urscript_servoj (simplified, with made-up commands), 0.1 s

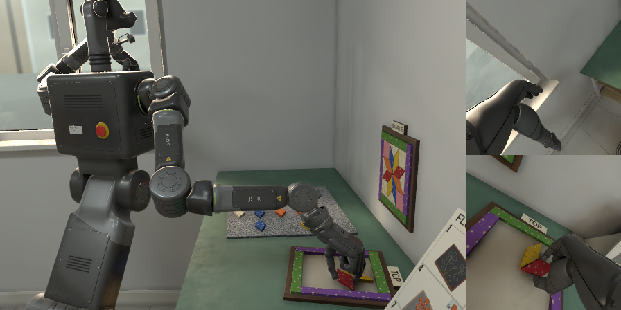R joints -49 19 73 88 35 -54 27, -89 -737 27, -1 0 -100, 4 -100 0, 19, tips 15 22 124, 15 69 125, 7 44 71, -10 41 63, -21 40 57. L joints 103 50 -57 119 83 -109 64, 386 199 478, 0 0 -100, -100 0 0, 96, tips 15 12 123, 21 -106 124, 4 -106 125, -13 -107 122, -28 -104 102. Torso joints 366. Base. Camera -929 -822 527, 89 39 -23, 39 -92 -4
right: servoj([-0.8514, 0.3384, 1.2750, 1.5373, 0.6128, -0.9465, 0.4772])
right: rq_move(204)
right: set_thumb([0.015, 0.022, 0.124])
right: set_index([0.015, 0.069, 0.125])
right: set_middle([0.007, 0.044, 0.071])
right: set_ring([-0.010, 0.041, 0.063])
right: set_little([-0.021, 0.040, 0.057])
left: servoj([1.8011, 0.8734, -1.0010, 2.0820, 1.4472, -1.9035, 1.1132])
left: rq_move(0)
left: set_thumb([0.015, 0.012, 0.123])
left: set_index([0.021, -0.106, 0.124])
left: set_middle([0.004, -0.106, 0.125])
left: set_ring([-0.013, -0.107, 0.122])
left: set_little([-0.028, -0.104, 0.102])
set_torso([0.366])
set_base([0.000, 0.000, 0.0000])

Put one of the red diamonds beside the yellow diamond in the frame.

right: servoj([-0.8464, 0.3369, 1.2709, 1.5309, 0.6087, -0.9392, 0.4758])
right: rq_move(243)
right: set_thumb([0.015, 0.025, 0.124])
right: set_index([0.015, 0.067, 0.125])
right: set_middle([0.007, 0.044, 0.072])
set_base([0.000, 0.000, -0.0002])
